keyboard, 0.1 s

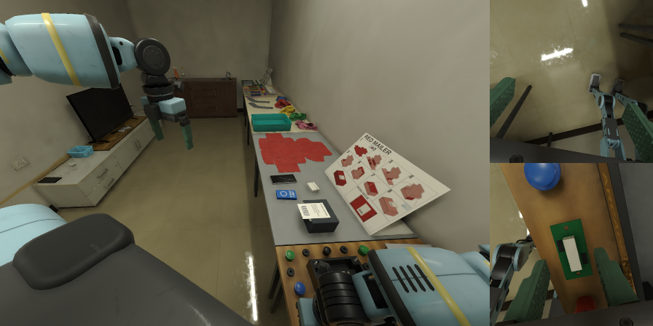R 178 590 94, 0 100 0, 100 0 -2, 46. L -212 233 433, 0 100 0, 89 0 -45, 110. Base. Camera 647, 0 59 81, 100 0 0

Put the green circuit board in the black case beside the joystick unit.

R> f10 s2 x18
